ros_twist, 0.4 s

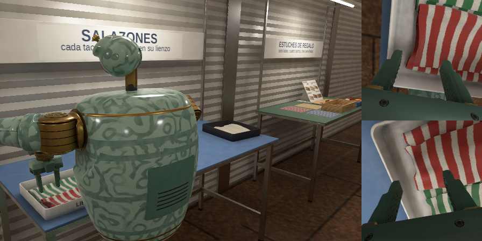R 386 -67 96, 2 5 -100, -1 100 5, 59. L 382 167 95, 0 -5 -100, 2 -100 5, 55. Base. Camera -763 540 643, 71 -67 -24, -68 -73 2

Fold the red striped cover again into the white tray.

right_twist: {linear: {x: 0.021, y: -0.015, z: 0.158}, angular: {x: -0.05, y: -0.45, z: -0.02}}
right_gripper: {position: 0.092}
left_twist: {linear: {x: -0.015, y: -0.016, z: 0.159}, angular: {x: 0.05, y: 0.26, z: 0.00}}
left_gripper: {position: 0.092}
cmd_vel: {linear: {x: 0.000, y: 0.000}, angular: {z: 0.000}}
